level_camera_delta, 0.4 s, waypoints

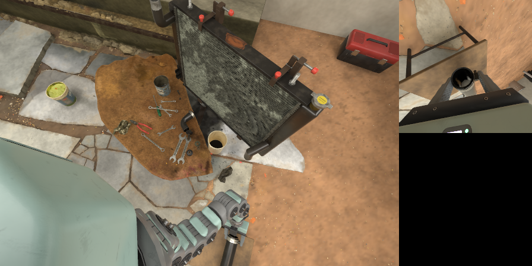R 175 1051 -172, 2 77 -64, 89 -30 -34, 69. Base. Camera 1322, 0 93 36, 100 0 0

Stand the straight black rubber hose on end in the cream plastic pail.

R493405478548500483490 B500500500
